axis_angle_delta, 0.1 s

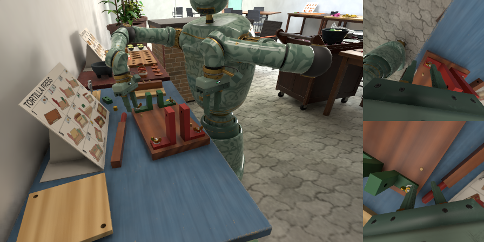R 572 -40 73, -8 15 -99, 89 45 0, 38. L 443 305 143, 0 0 -100, 99 -11 0, 36. Base. Camera 946 727 483, -56 -65 -51, -75 66 -3

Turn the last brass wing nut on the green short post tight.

right position: -0.2 -2.7 -0.1; rotation: -0.07 -1.00 0.04 0.3
left position: 0.0 -0.1 0.0
base: 0.0 0.0 0.0
